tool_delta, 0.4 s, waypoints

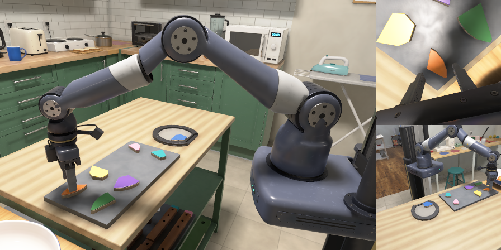R -300 447 610, 0 100 0, 56 0 -83, 56. Base. Camera 1306, 2 40 92, 100 -6 0

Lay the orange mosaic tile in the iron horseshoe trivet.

R501495521500500493500 B500500500
